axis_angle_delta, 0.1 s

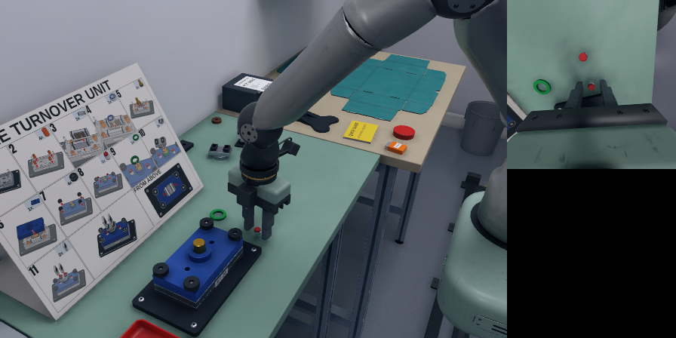R 474 193 884, 0 0 -100, -98 18 0, 32. Base. Camera 157 808 1467, 39 -74 -54, -88 -48 1

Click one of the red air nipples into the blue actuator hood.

position: 0.0 0.0 -0.4; rotation: 0.75 -0.59 0.30 0.1
base: 0.0 0.0 0.0
